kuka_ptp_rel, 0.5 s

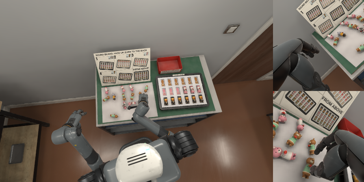R joints -11 15 -34 122 -27 -87 63, 433 -180 965, 0 0 -100, 86 -52 0, 17, tips 17 23 124, 26 69 125, 6 44 75, -13 40 67. L joints -2 1 6 144 22 -108 -19, 419 248 1112, 0 -1 -100, -89 45 0, 96, tips 17 13 122, 29 -106 123, 6 -107 125, -18 -107 121. Torso joints 813. Base. Camera 129 -19 2093, 33 -13 -93, -39 -92 -1

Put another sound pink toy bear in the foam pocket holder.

R: PTP_REL {A1 1.93, A2 -1.89, A3 -2.78, A4 -2.26, A5 -1.03, A6 0.15, A7 0.17}
R: GRIP(16.9)
L: PTP_REL {A1 -0.03, A2 -0.01, A3 -0.21, A4 0.10, A5 -0.16, A6 -0.01, A7 0.10}
